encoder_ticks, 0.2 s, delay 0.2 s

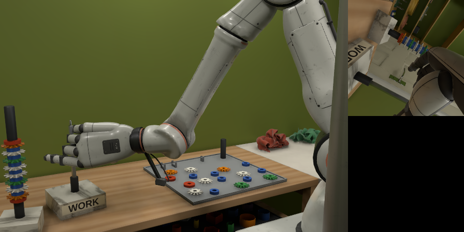R joints -40 15 134 3 -61 -62, 556 430 179, 96 23 -16, -24 97 -1, 97, tips 22 -14 176, 23 148 176, 8 60 111, -14 57 94, -30 56 84. Torso joints 460. Base. Camera -384 588 448, 89 -42 -19, -43 -90 -1
1590,2220,3576,2081,1352,1348,97,22,-14,176,23,148,176,8,60,111,-14,57,94,-30,56,84,460,0,0,2048

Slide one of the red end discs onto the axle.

1591,2207,3591,2080,1351,1348,86,21,-3,176,21,141,178,9,62,106,-14,57,94,-30,56,84,460,0,0,2048
